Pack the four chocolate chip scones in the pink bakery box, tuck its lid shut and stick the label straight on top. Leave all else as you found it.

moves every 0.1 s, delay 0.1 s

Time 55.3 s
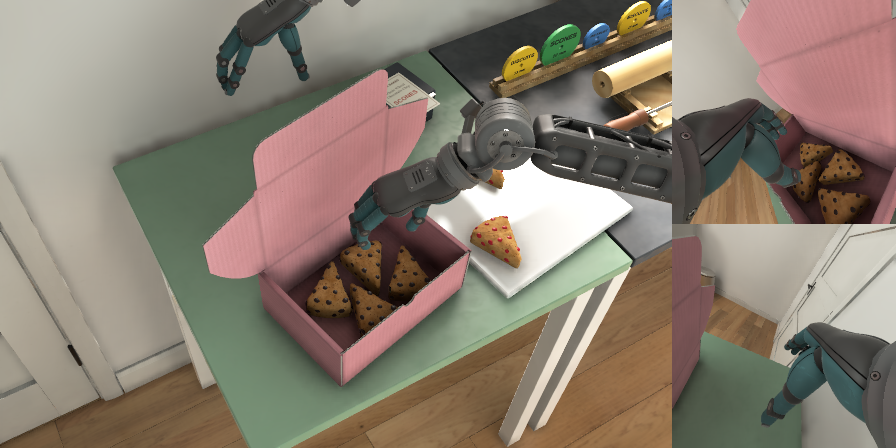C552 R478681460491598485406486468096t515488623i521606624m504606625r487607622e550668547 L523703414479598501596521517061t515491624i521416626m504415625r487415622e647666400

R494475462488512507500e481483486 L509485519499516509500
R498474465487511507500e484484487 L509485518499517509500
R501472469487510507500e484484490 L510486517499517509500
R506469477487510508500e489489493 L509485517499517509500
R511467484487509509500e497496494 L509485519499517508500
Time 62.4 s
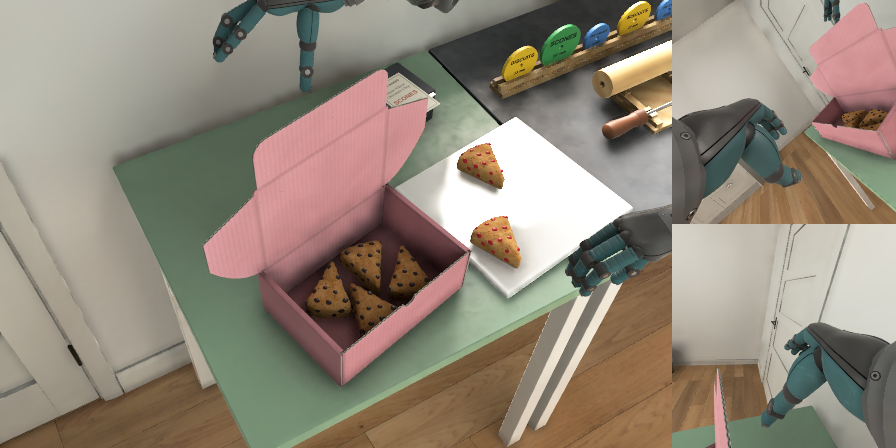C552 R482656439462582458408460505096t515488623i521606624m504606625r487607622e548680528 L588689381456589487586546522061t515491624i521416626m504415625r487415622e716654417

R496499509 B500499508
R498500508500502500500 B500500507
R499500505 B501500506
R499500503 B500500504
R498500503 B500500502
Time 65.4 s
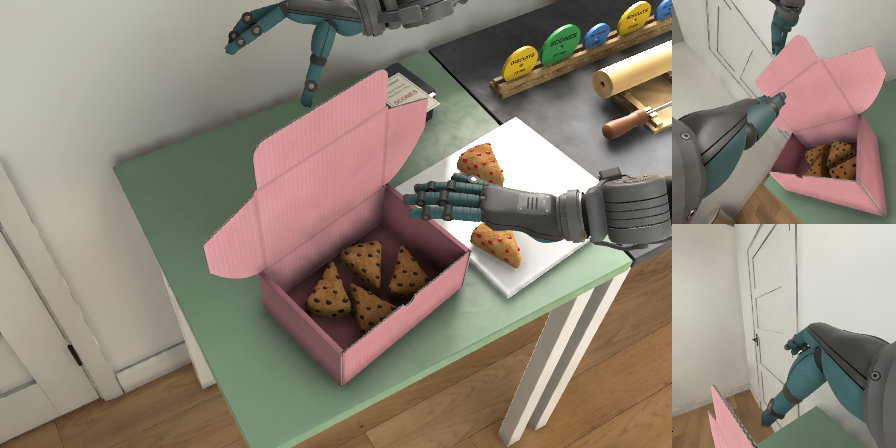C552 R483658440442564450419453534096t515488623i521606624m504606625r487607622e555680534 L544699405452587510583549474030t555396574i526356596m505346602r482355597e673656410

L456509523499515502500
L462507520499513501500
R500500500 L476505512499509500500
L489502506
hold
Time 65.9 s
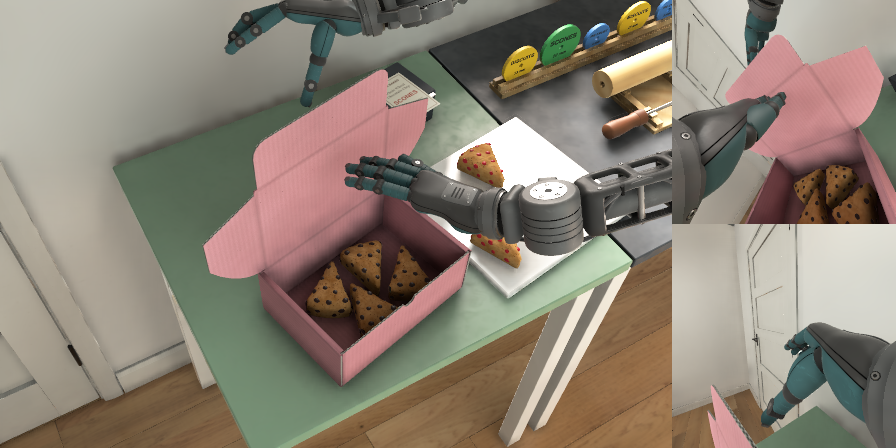C552 R483658440442564450419453534096t515488623i521606624m504606625r487607622e555681534 L528702413453586519576550459030t555396574i526356596m505346602r482355597e652656417

hold
hold
R507499492 L496500504
R516499484e495501489 L493500508
R521500478e488500486 L490499511e492498502
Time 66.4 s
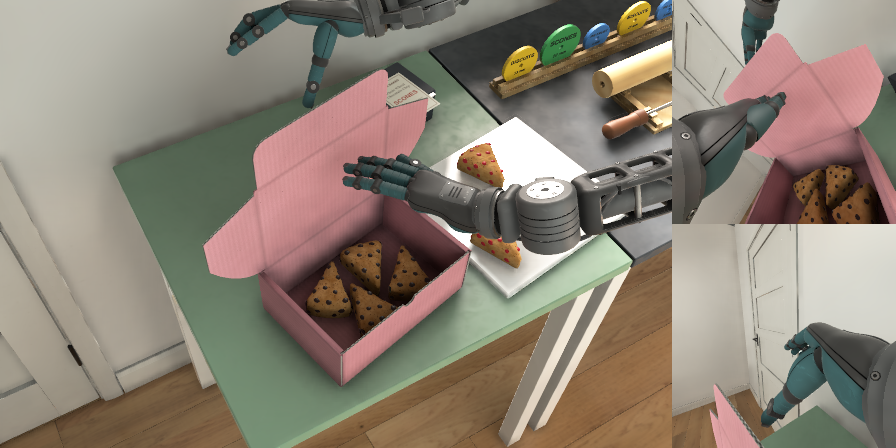C552 R486658437442565450418453534096t515488623i521606624m504606625r487607622e555681532 L527702415453587519576550458030t555396574i526356596m505346602r482355597e650656418

R520501478e490500485 L490500510e493496500
R519504478 Le495497499
R520508478 L498500502
R519512479e500501488
R514514484t502495499e498500492 L500498502
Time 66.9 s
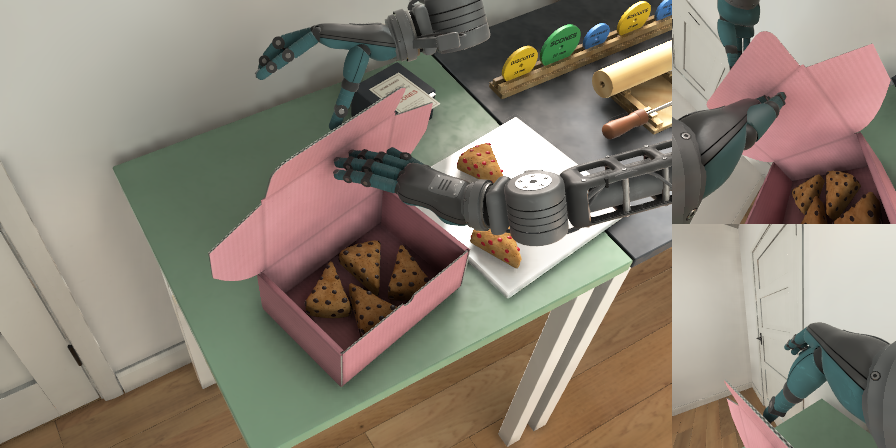C552 R496661427442564450418453534096t514494625i521606624m504606625r487607622e553681524 L525702417453586518576550459029t555396574i526356596m503347603r482355597e649655418

R500508499t502491498e495499504 L505493495500501500500e507495491
R487500515t502490497e494498515 L513485486e514492484
R474494529t501491497e490495526 L520475477m503497498e521489478
R467490534t500493498e488493529 L522467476m501499499e524487477
R462495526501501500500t500497499e486493520 L515458482e520483478
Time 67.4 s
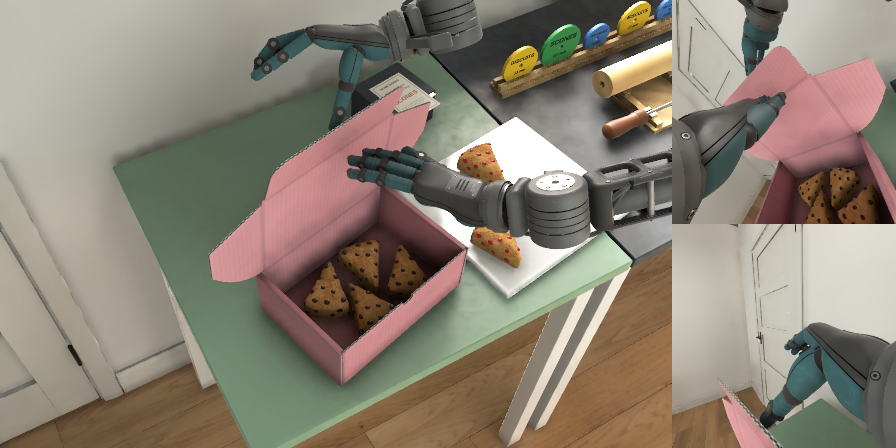C552 R489660434442565450418453534096t516484622i521606624m504606625r487607622e549680532 L532693410453586519576550459030t555396574i526356596m505346602r483355597e657651411

R463503515503502499500t499502501e487495508 L505451493e512480480
R483518515503505498500t499504502e502499507 L492456505
R510528523503508497500e519502515 L482467513
R532534531503509496500e530501523 L473484523
R537530533502508496500e532499527 L469497525
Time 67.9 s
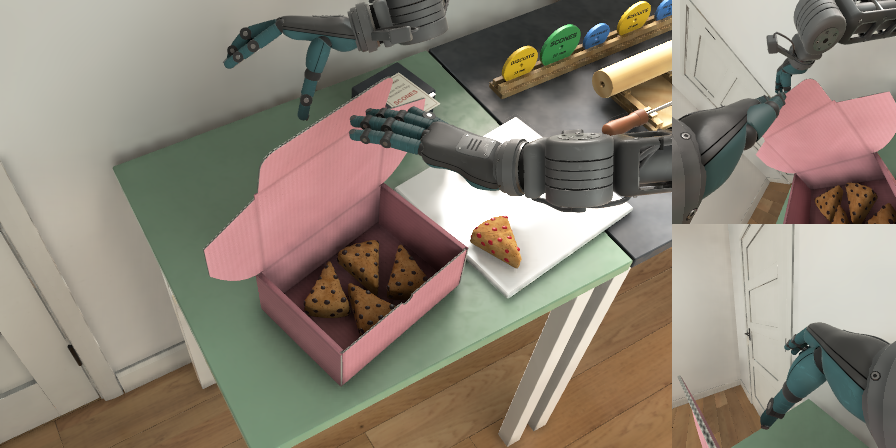C552 R485669445441569458420455539096t515487622i521606624m504606625r487607622e552679539 L527675412453586519576550458030t555396574i526356596m505346602r482355597e655643405

R537526533501508497500e532496529 L475510518
R538525534501507497500e525492531 L488520508
R540525534501507497500e522490532 L501528497
R539524535501507497500e523488531 L507531492
R539524535502507497500e527487529 L511537490i500503505m499504504
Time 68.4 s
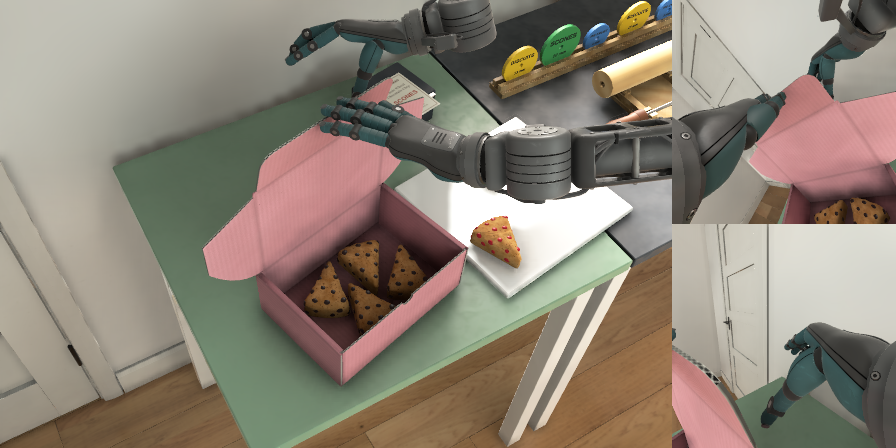C552 R504682463440572467423458548096t515487623i521606624m504606625r487607622e566675555 L521682416451585520575552459036t555396574i527350587m505341594r483355597e649647411

R539523534501507497500e519485528 L510540490i500506509m499504506
R537521532501506497500e514485525 L505539490i500507510m499505507
R531517527501505498500e505486521 L500533492i500509512m499505507
R519511517e501492513 L500529497i500509510m499507508e492499505
Re498497505 L503526503i499508509m499506507e498499501
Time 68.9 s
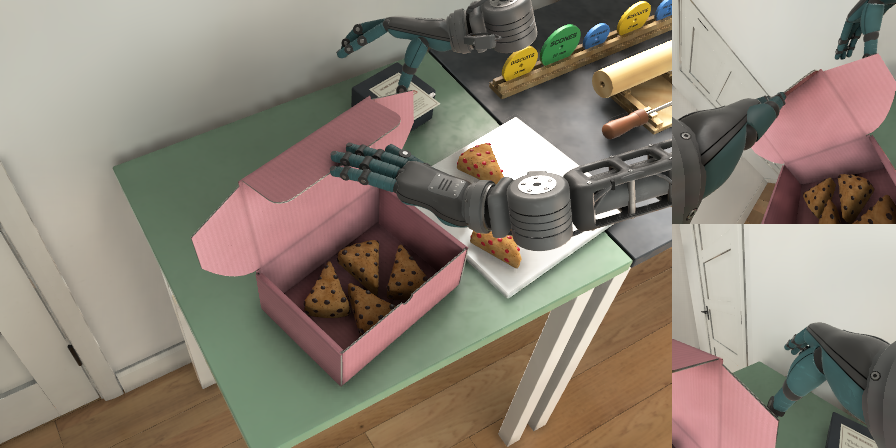C552 R520691477439575473426460555096t515488623i521606624m504606625r487607622e571668567 L523698412452585520575552459031t555396574i527356596m504346602r483355597e646651416

L506523509i499507507e505503499
L509517512i501504504e510506500
L509501510m502503503
L506481503i502502502
L504464497i502501501
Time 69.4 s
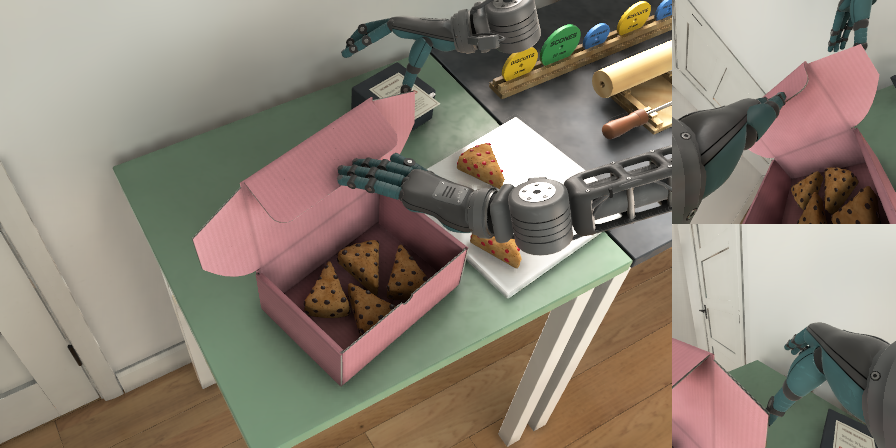C552 R520691478440575474426460555096t515488623i521606624m504606625r487607622e571668567 L526701415453586519576551459026t555396574i526360601m503351606r483355597e651652414

L502455497m502501501
L496453502499498500500i501500499m501498497e506475478
L487457508499496500500i501498497m500496495
R500500500 L474475518499492501500i500496496
L466497525499489501500m499497497
